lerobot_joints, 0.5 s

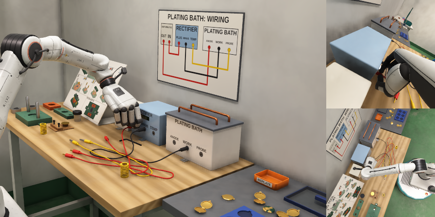R joints -27 32 77 -67 97 99, 693 156 837, 20 2 -98, 4 -100 -1, 0, tips 24 52 154, 27 80 156, 9 64 90, -14 61 80, -32 60 72. Torso joints 318. Base. Camera -134 -1063 1323, 61 75 -26, 78 -63 2
{"j1.pos": -27.0, "j2.pos": 32.3, "j3.pos": 76.6, "j4.pos": -67.5, "j5.pos": 97.3, "j6.pos": 98.7, "grip.pos": 0, "thumb_x.pos": 23.7, "thumb_y.pos": 52.4, "thumb_z.pos": 154.3, "index_x.pos": 26.6, "index_y.pos": 79.8, "index_z.pos": 156.3, "middle_x.pos": 9.2, "middle_y.pos": 64.3, "middle_z.pos": 89.7, "ring_x.pos": -14.0, "ring_y.pos": 61.0, "ring_z.pos": 79.7, "little_x.pos": -31.6, "little_y.pos": 59.6, "little_z.pos": 72.4, "t1.pos": 318.4, "forward.pos": 0.0, "left.pos": 0.0, "turn_left.pos": 0.0}

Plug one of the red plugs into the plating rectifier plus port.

{"j1.pos": -29.0, "j2.pos": 27.9, "j3.pos": 85.0, "j4.pos": -68.6, "j5.pos": 92.0, "j6.pos": 111.0, "grip.pos": 2, "thumb_x.pos": 24.5, "thumb_y.pos": 51.3, "thumb_z.pos": 154.3, "index_x.pos": 25.9, "index_y.pos": 81.7, "index_z.pos": 156.4, "middle_x.pos": 9.2, "middle_y.pos": 63.3, "middle_z.pos": 97.6, "ring_x.pos": -14.0, "ring_y.pos": 59.0, "ring_z.pos": 86.5, "little_x.pos": -30.4, "little_y.pos": 57.7, "little_z.pos": 78.4, "t1.pos": 318.3, "forward.pos": 0.1, "left.pos": 0.1, "turn_left.pos": 0.0}
